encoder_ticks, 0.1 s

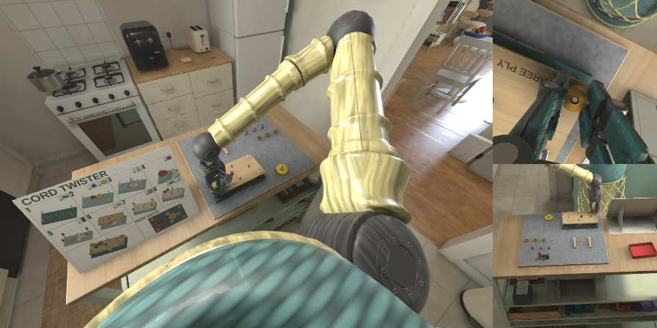R joints 118 48 47 138 -93 -62 -99, 492 -176 990, 0 0 -100, -4 100 0, 22. Torso joints 749. Base. Head -36 50. Camera 113 -47 1594, 52 -38 -76, -59 -81 0
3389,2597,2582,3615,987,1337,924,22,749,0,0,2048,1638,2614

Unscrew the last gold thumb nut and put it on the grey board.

3389,2596,2583,3615,987,1338,643,0,750,0,0,2048,1638,2613
